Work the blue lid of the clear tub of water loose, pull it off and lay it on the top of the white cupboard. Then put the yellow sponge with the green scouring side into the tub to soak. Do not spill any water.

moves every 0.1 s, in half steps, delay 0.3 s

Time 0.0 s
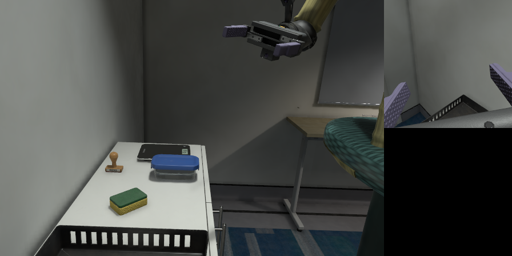C517 R528500390432507427428475564110e607428423

hold
R494518520502502492500
R485546550504506481500
R476568577507512470500
R471582592510514463500
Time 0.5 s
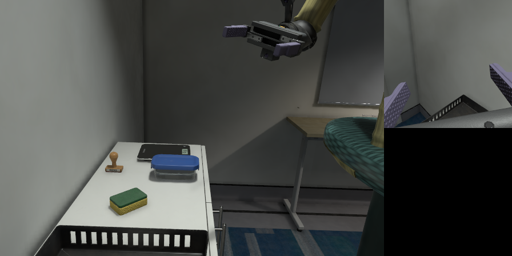C517 R528500390432508427427476564110e607428423

R472588597508518461500
R470592602508520461500
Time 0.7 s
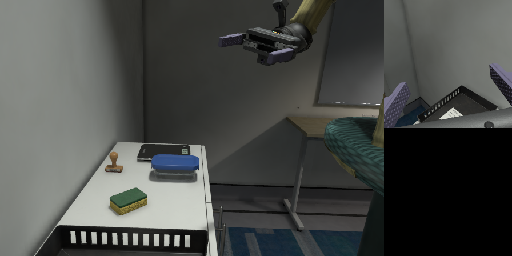C517 R526506397431515429427481566110e604429425

R470592602510522463500
R470590602511524465500e457530525
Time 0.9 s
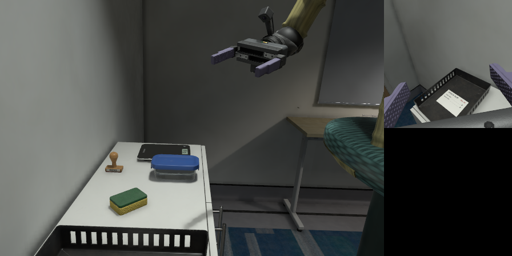C517 R523516408430527434429489570110e601431429

R473588603511526465500e454532520
R472588601510528467500
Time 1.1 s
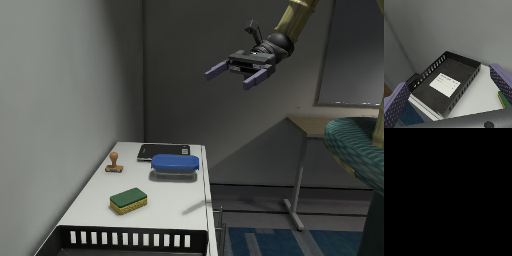C517 R520526419431539440434497575110e596434434

R472588604511532469500
R473588605512532471500
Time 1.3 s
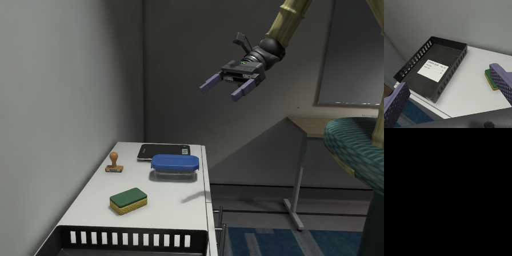C517 R517536430431551448441503580110e592437437

R473586603512534474500
R473586603513536475500e447552517
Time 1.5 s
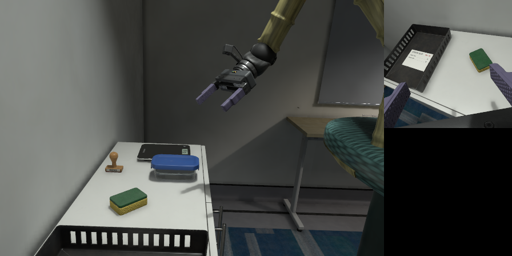C517 R514546441433560457450507586110e586441440

R474586604512536478500e445558514
R472584601513536480500
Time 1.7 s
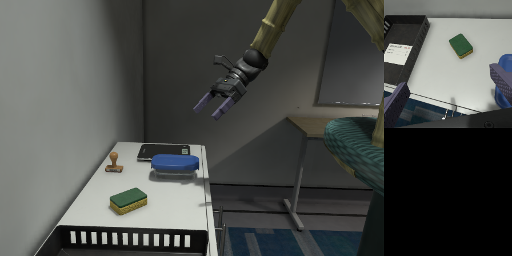C517 R511555453436569467461508592110e581446443

R470588590513534482500
R465592572509526487500
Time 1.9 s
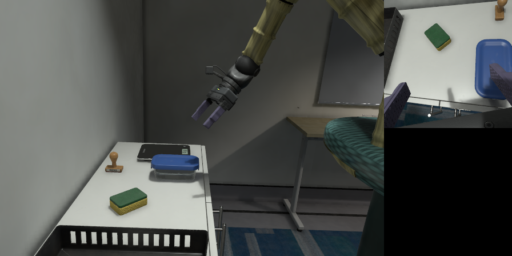C517 R509565464439576479475507597110e575452445

R463588545506518491500
R465578523e458574508
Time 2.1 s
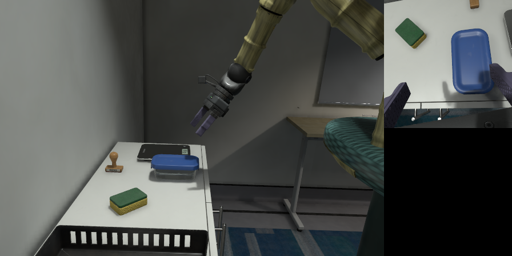C517 R506574475443582490488504599110e570459447

R474550505503504501500
R489522498
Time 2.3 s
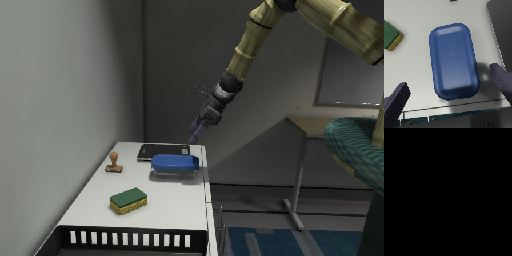C517 R501587483447585498498501600110e562472451

hold
hold
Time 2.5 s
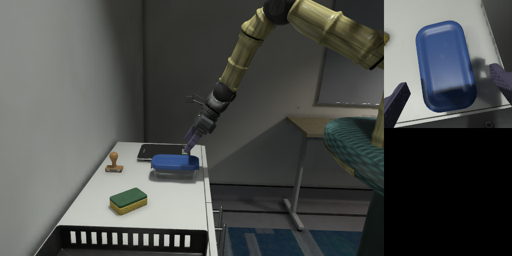C517 R498593484447585500499500600110e558478451

hold
hold
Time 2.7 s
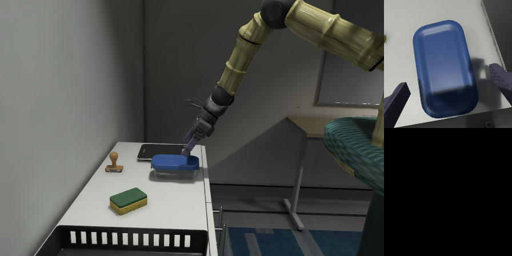C517 R498594484447585500500500600110e558478451

hold
R499498498
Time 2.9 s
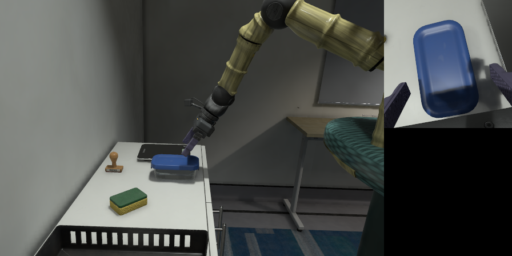C517 R498594484447585500500500600110e558478451

hold
hold
R497502499
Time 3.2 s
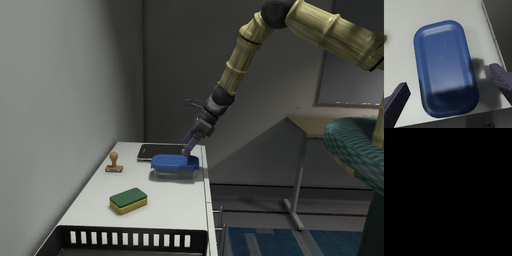C517 R498594484447585500500500600110e558478451

R490520495
R482542490
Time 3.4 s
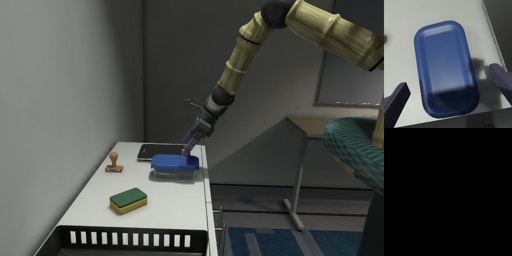C517 R498594484447585500500500600110e558478451

R475554490499502498500
R471552492
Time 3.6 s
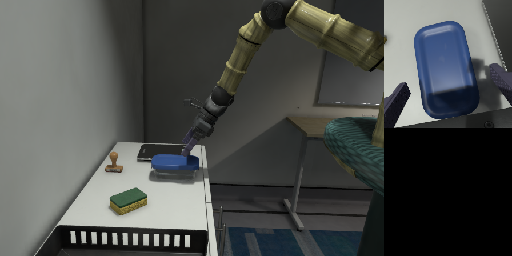C517 R497594484447585500500500600110e558478451

R475544497
R480534499
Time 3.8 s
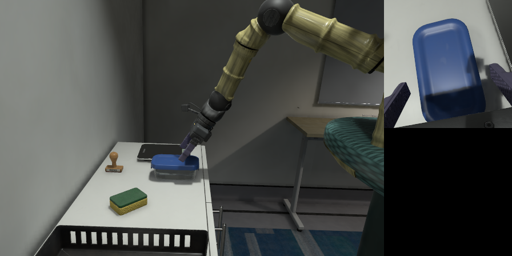C517 R494601482447585500500500600110e555485451

R488518500
hold
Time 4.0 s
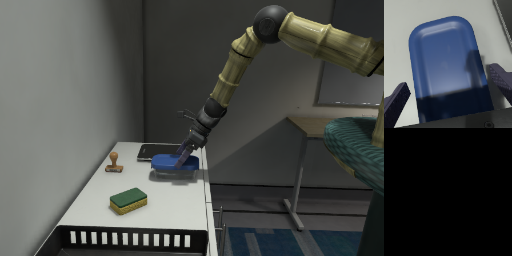C517 R492605482448585500500500600110e554488452

hold
hold
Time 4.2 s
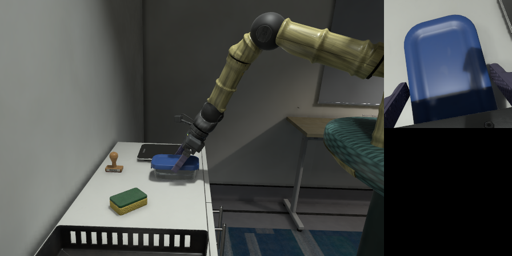C517 R490609482448585500500500600110e553492452

R500500500
hold
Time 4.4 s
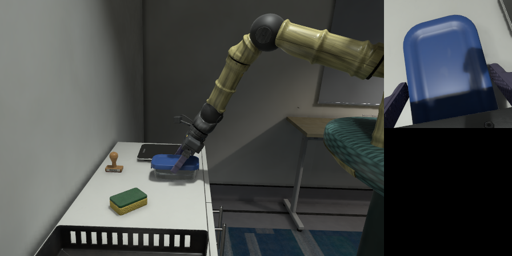C517 R490609482447585500500500600110e552493452

R500500500
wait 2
R501500502500500500460
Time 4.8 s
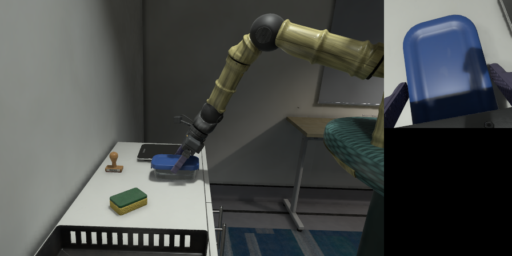C517 R490609482447585500500500600110e552493452

R500500500500500500460
R500500500500500500460
R500500500501500502490
R500500500498500501490e499502498
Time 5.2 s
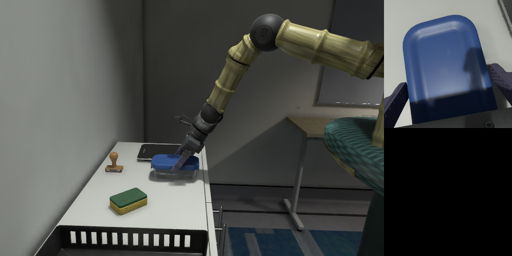C517 R490609482447585500500500600097e552493452

R499498498491500501490
R499498498496500500500
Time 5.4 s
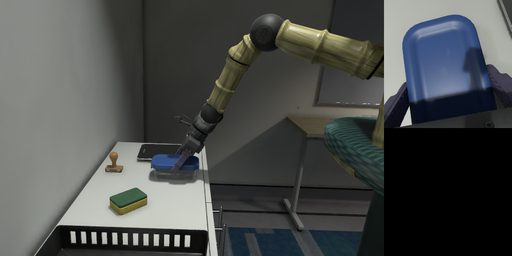C517 R490609482447585500500500600097e552493452

R500498500510500501500
R500498500514500500500
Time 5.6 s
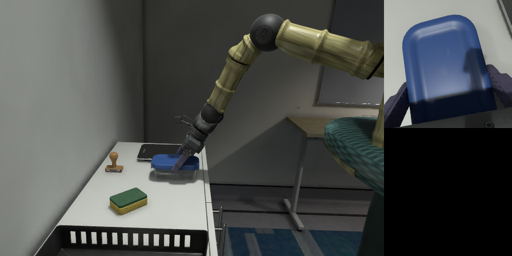C517 R490609482447585500500501600097e552493452

R500496500503500501500
R501498502494500502500e510498520
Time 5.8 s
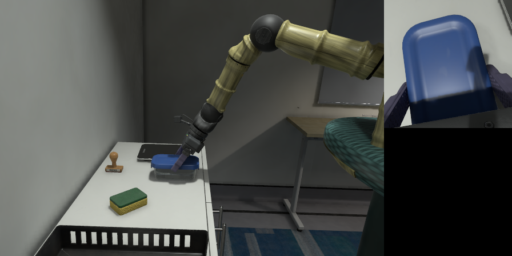C517 R490609482447585499500501600097e552493452

hold
R500496500
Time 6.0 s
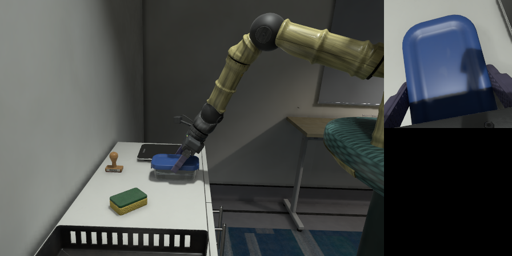C517 R490609482447585503500497600097e552493451

hold
R499496498500500500500
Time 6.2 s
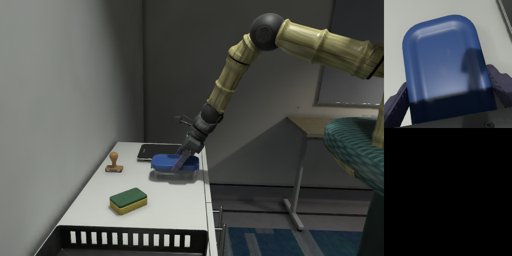C517 R490609482447585501500499600097e553493453

hold
hold
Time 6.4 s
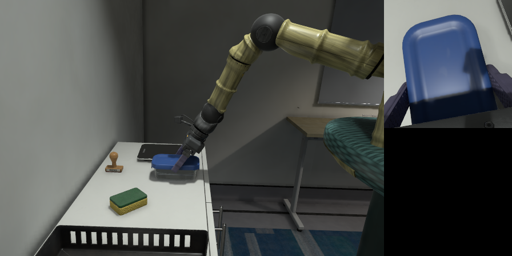C517 R490609482447585500500500600097e553493453

R500408500
R500318500e541362460
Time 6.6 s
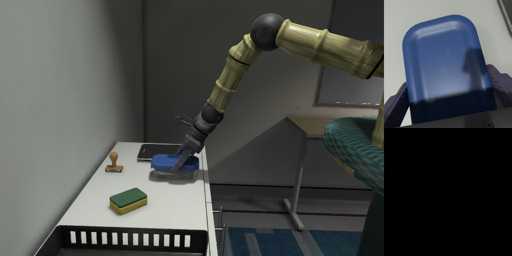C517 R490609482447585500500500600097e553493453

R504326500e537378450
R504422495
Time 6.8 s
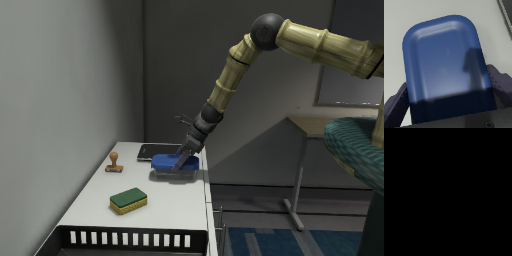C517 R490609482447585500500500600097e553493453

R498488501
hold
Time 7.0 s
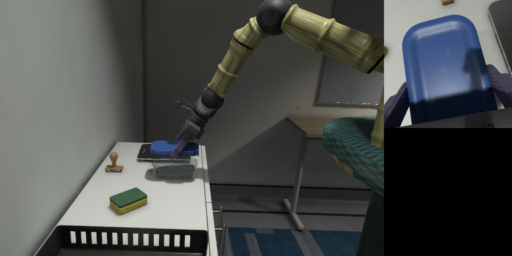C517 R489590482446584500501500600097e558478450

hold
hold
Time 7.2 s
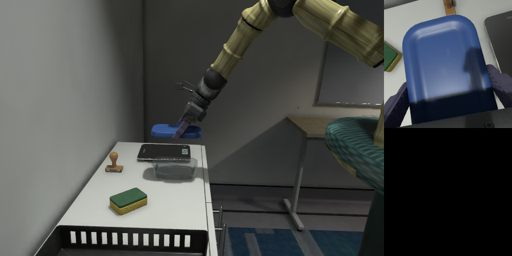C517 R490579481447585501501500600097e560471446

R500500500
R501500494500498500500
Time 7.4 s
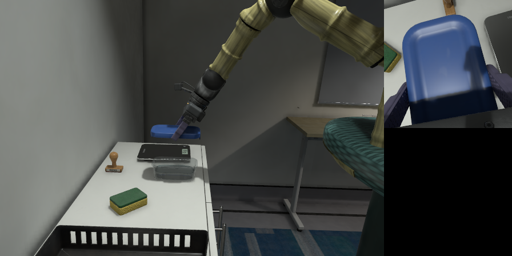C517 R490580482447585500501500600097e560471446

R502506463500494500500
R501516428500490500500
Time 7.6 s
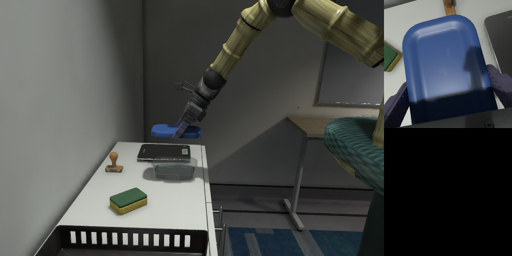C517 R490580482447585500501500600097e560471446

R501522405500488500500e495492474
R501522395500486500500e490494466
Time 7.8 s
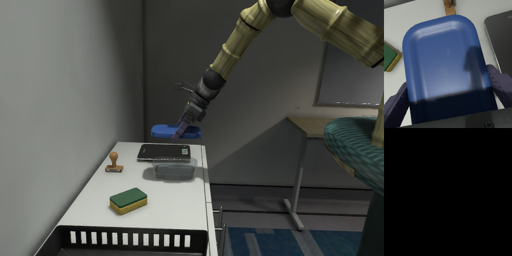C517 R490580482447585500500500600097e560471446

R501524390500484500500e486498459
R503526394500484500500e483502451
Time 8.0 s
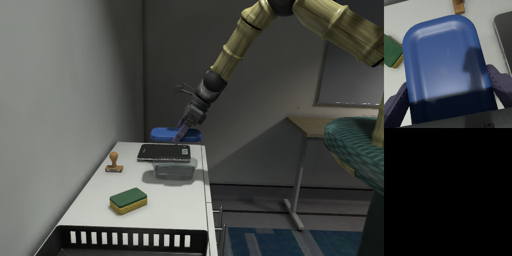C517 R490582474447585498496500600097e560470445

R503530394499486498500e477510441
R502534396499486498500e475516435
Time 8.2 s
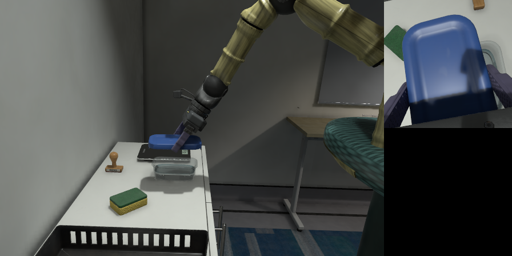C517 R490584463447585495491500600097e559470441

R501544402500486500500e471528433
R503554408500488500500
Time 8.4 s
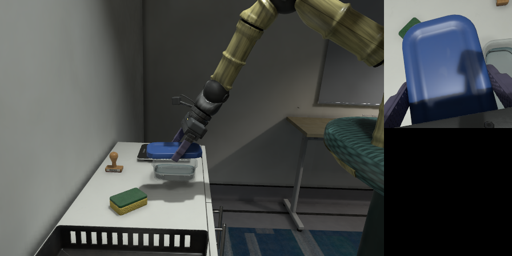C517 R490588448448585491484500599097e555471432

R501564423500490500500
R503574441500492500500
